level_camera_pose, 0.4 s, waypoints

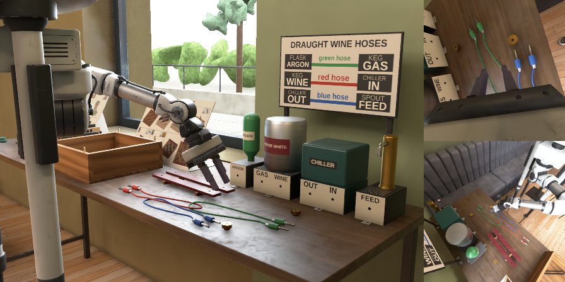R 22 350 1199, 46 87 -18, -75 28 -60, 31. Base. Camera 454, 0 19 98, 100 0 0
R505588550546587482425528440031 B500500500

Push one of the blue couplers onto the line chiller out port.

R498591543533587462425499434031
